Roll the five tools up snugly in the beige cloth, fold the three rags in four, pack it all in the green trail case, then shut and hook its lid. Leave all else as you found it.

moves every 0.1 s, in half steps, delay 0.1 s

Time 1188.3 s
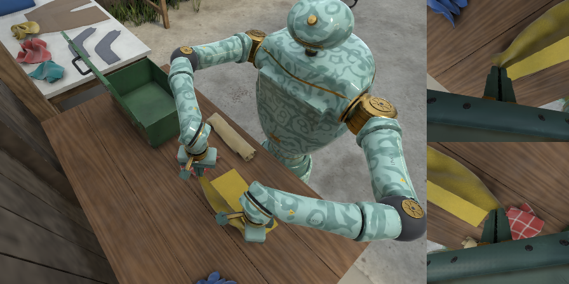C554 R486678343500600500401500511002e474617415 L522678297500600501511499599002e595625288

R482524486 L483524485
R488518489 L488518489
R494510495 L494508495
hold
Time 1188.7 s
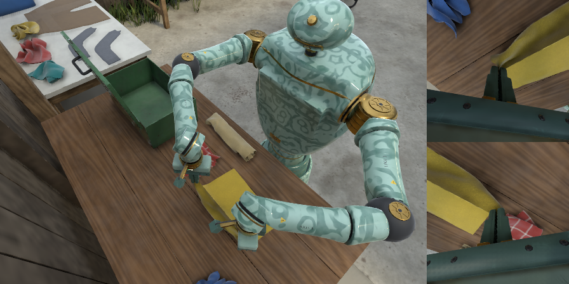C554 R482683340500600500401500511002e475621412 L519683294500600501511499599002e591629289

R501498503
hold
R503498504 L502500501498500499500
R512500511 L510504507
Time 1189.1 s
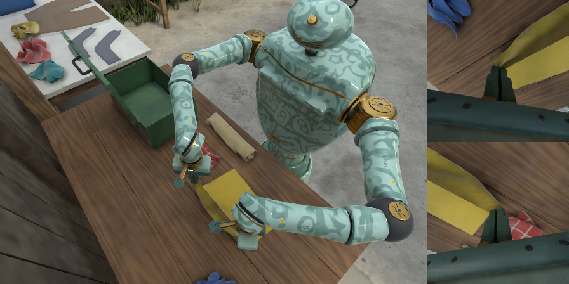C554 R482683340500600500401500511002e475621412 L519683294500600500511500599002e591629289

R522502522500502500500 L517510515500502500500
R531506531500504500500 L524516523500504500500
R539512538 L528520528498506499500
R544516538503504499500 L533524528498506499500
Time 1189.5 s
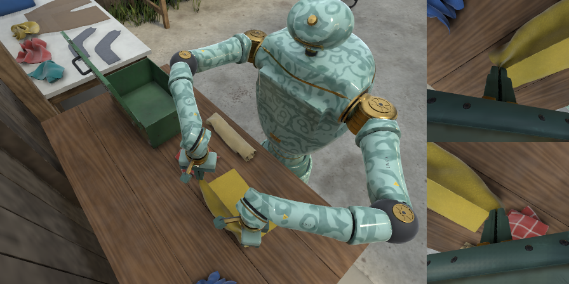C554 R487684344500600499401500513002e473621415 L522686298500600500513500599002e594630288

R543518535503504499500 L533526528500504500500
R541522534502504501500 L532526525500504500500
R541528534500504500500 L530526524500506500500
R540532532501506498500 L530528524
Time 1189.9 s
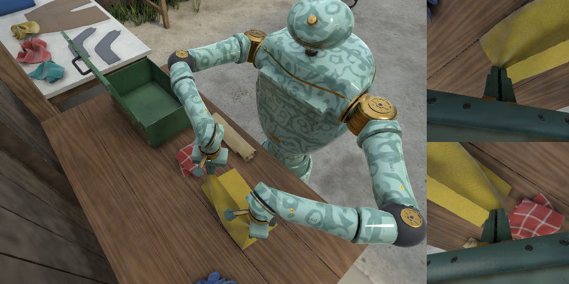C554 R496689352499600500401499516002e471623419 L529691303500600499517501599002e599633287

R539534529501506498500e493530505 L530530524500504500500
R536536527 L529532522501504498500
R534538526500504500500 L528534521501504498500
R532540525 L526534520500504500500
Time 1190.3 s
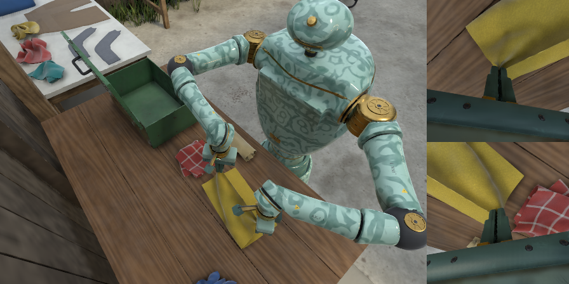C554 R504697358500600499402500519002e469628421 L535698308500600500520500598002e604636287

R530542524502504501500 L526536520500504500500
R528540521 L523534516
R525538517500502500500 L520532514500502500500
R518532514500502500500 L514526512
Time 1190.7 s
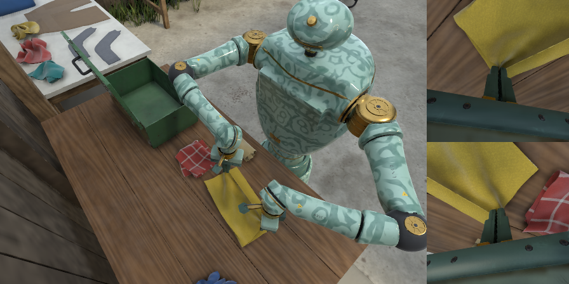C554 R510705362500600500402500522002e469634420 L540706312500600500522500598002e607640287

R512524511 L510518507500502500500
R506512505 L507510504
L504502502
hold
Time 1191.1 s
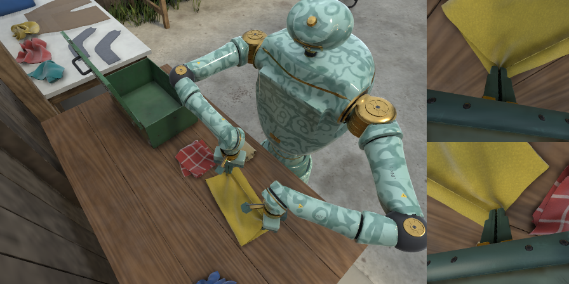C554 R512710364500600500403500523002e469638420 L542710313500600500523500597002e608643287

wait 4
R499500502
hold
hold
hold
R504498504500502500500 L502500501500502500500
R511500505500504500500 L502500501500504500500
R515500505500506500500 L504500502500506500500
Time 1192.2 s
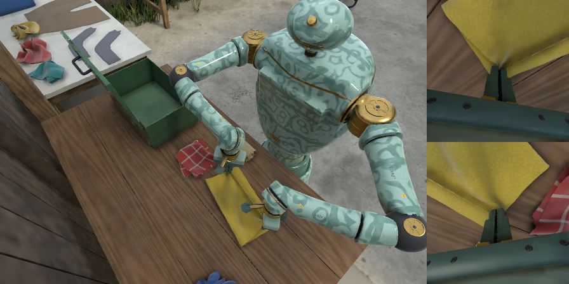C554 R512710364500600500403500523002e469638420 L542709313500600500523500597002e608643287

R515502505500508500500 L506502501500506500500
R512504506500506500500 L506506501498506499500
R511508505500506500500 L504508502498506499500
R509510505 L504510502500504500500
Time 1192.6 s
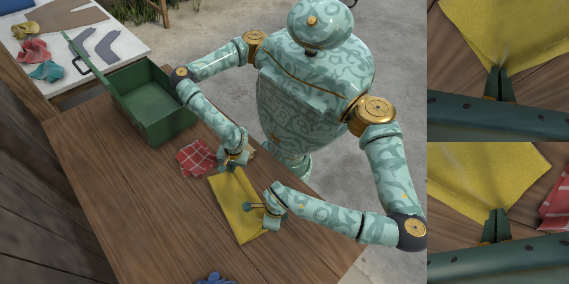C554 R515711365500600500404500528002e470639420 L543710313500600500528500596002e609643287

R505510503 L504510500500502500500
R504506502 L503506499500502500500
hold
R499502502
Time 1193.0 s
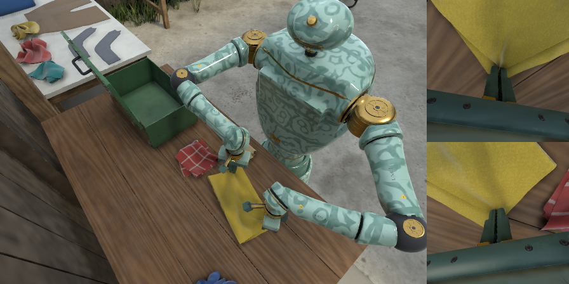C554 R516712365500600500404500530002e470640419 L543712314500600500530500595002e609644287

hold
R499500502500502500533 L502498501500500500532
R502500501
R502500501500500500500
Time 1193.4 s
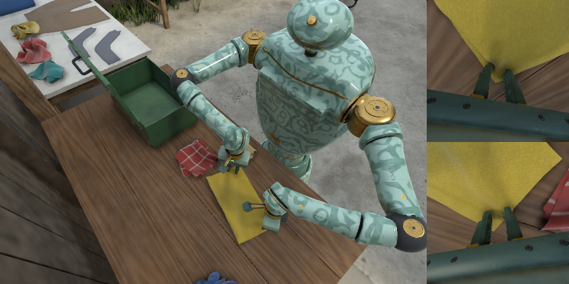C554 R516713366500600500405500530035e470640419 L543712314500600500530500595034e609644287

hold
hold
R500498500 L499500502
hold
hold
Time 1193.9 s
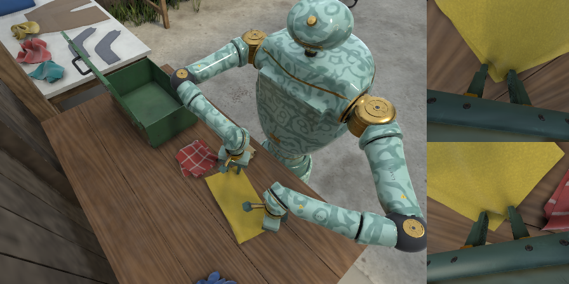C554 R516713366500600500405500530035e470641419 L543712314500600500530500595034e609644287

hold
R504480506500502500500 L509480500500496500500
R505460512500506500500 L515460501500492500500
R502450510500512500500 L516452504499488502500
R496452503500518500500 L513454509500482500500
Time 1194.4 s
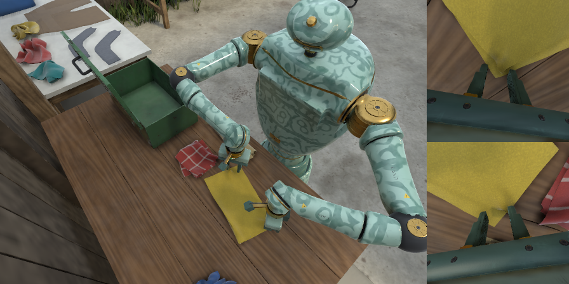C554 R517709367500600500405500532035e469638420 L545708314500600500527500596034e611642287

R488458489500522500500 L509460513500476500500
R480466481500524500500 L503468517500476500500
R479478480503520499500 L498482517500480500500
R481490484502514501500 L497492514501486498500
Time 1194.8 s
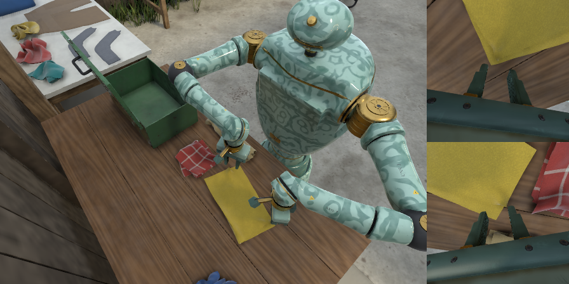C554 R514700365500600500411500546035e469634421 L547700316499600499512501599034e613637286

R489496490500508500500 L498496508
hold
hold
hold
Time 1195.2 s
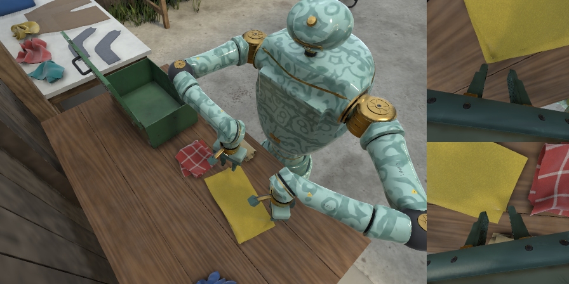C554 R512698363500600500415500552035e469633421 L546699318500600500506500600034e611636286

hold
R484500483500508500521 L500500513500492500521
R467500463499518502500 L497502528499482502500
R456500446499528502500 L492504538499474502500
R454502436499534502500 L489506544500470500500
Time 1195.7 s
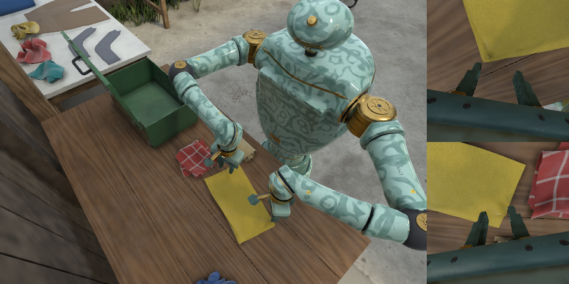C554 R508698359500600500418500557035e470633419 L546699321500600500499500600055e609636286

R462504434498536499500 L485508546500468500500
R474506435497536501500 L483510547500468500500
R490510441499534502500 L481514546500472500500
R501516445499530502500 L477520545499478502500
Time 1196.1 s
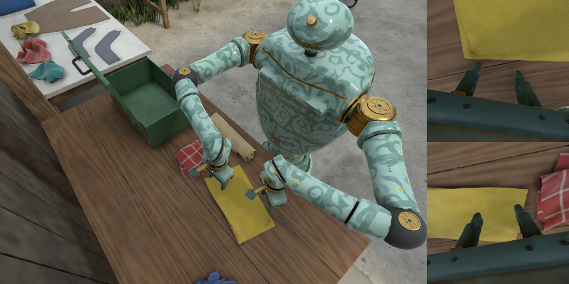C554 R500699345500600500436500576056e474635412 L543701330500600500476500597055e600636287

R513530444497526501500 L474526543501480503500
R520540443497522501500 L475532541502482501500
R524538454499518502500 L478528534500488500500
R521528468499514502500 L484520523500492500500
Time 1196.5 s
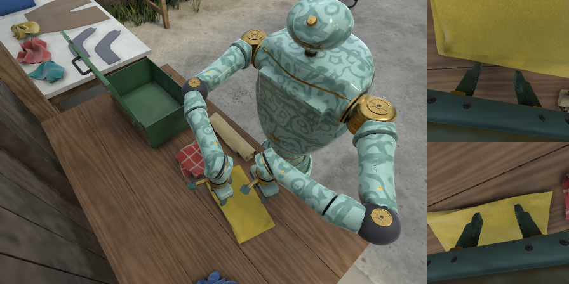C554 R502705333500600500452500588056e483640402 L537707339500600500461500592055e589639290

R514516482 L491510513
hold
hold
hold
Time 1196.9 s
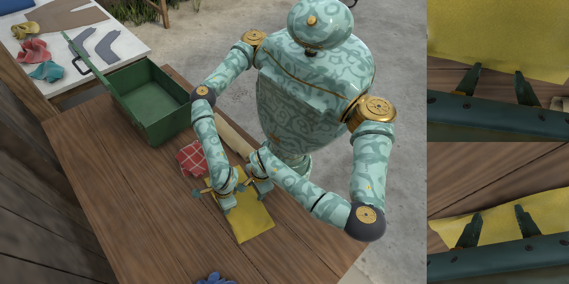C554 R505710328500600500458500591056e489643398 L535710343500600500458500591055e585641292

hold
R502504501 L502504501
R504508502 L504508502
R503510504 L504510502
R503510504 L502510501
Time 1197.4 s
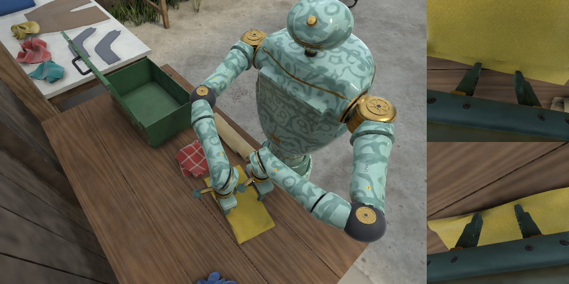C554 R505710328500600500457500591056e489643398 L535711343500600500458500591055e585641292

R504512502 L502510501
R504512502498500499500 L502510501
L502506501
hold
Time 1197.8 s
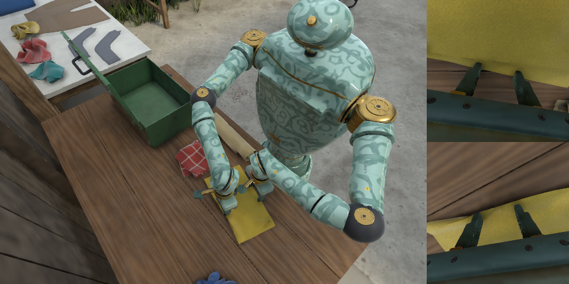C554 R506713329500600500457500590056e489645398 L536713343500600500458500591055e585643292

hold
hold
R500502500 L500502500
R500504500 L500504500
R502506501 L502504501
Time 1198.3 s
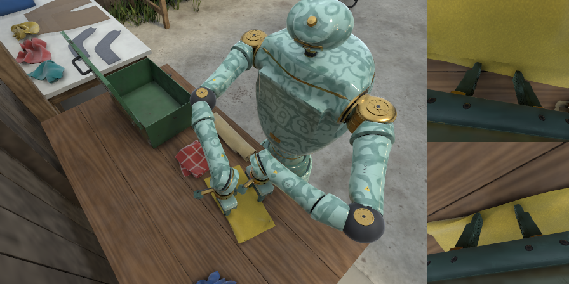C554 R506713329500600499457501591056e488645399 L536713343500600500458500591055e585643292

R502504501 L502504501
R502504501
R500506500500500500492 L502504501500500500493
R500506500
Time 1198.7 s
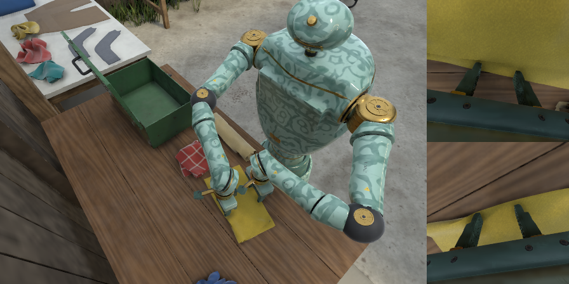C554 R506715329500600499457501590056e489646399 L536714343500600500458500591055e585644292

R502506501
hold
R502506501500500500493 L502504501500500500493
hold
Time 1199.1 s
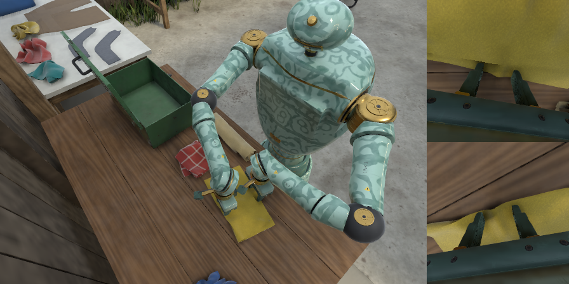C554 R506715329500600499457500590048e489646398 L536714343499600500458500591048e586644292

R500506500500500500493 L500504500501500498493
hold
R500504500500500500493 L500504500498500499493
hold
